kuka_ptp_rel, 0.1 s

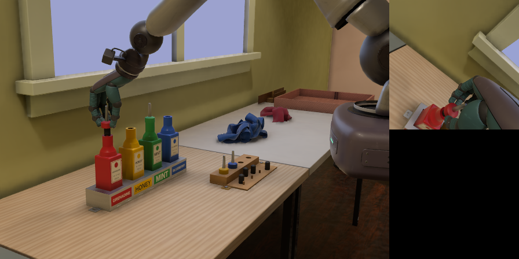R joints 10 45 1 85 -14 13 16, 685 -96 217, 0 0 -100, 97 -23 0, 22, tips 15 28 124, 21 65 125, 5 65 125, -12 60 122, -28 62 109. Torso joints 771. Base. Camera 190 869 458, 26 -94 -24, -96 -27 1

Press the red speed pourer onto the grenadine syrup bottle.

PTP_REL {A1 -0.05, A2 0.23, A3 -0.09, A4 0.01, A5 0.00, A6 -0.25, A7 0.04}
GRIP(7.3)
